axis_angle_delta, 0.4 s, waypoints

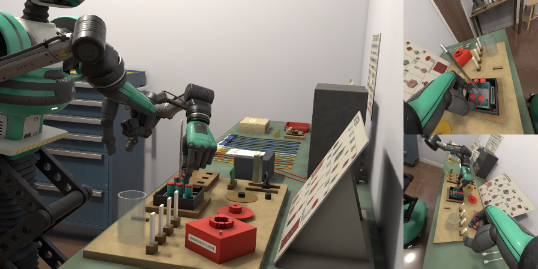R 448 -366 234, -15 8 -98, 48 88 0, 13, tips 15 27 124, 15 67 126, 7 43 74, -10 40 66, -22 39 59. L 480 -22 95, -16 -11 -98, -49 87 -2, 5, tips 16 -33 124, 16 -60 125, 6 -45 62, -10 -43 56, -22 -42 51. Base. Camera 800 -1215 438, -23 95 -19, 97 24 4

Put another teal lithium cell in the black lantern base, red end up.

right position: 0.0 0.0 0.0; thumb: 0.0 0.0 0.0; index: 0.0 0.0 0.0; middle: 0.0 0.0 0.0; ring: 0.0 0.0 0.0; little: 0.0 0.0 0.0
left position: 0.0 0.1 -0.8; rotation: 0.24 -0.92 0.32 0.1; gripper: 0.0; thumb: 0.1 -0.6 -0.2; index: 0.1 0.6 -0.2; middle: 0.0 0.0 0.0; ring: 0.0 0.0 0.1; little: 0.0 0.0 0.0
base: 0.0 0.0 0.0
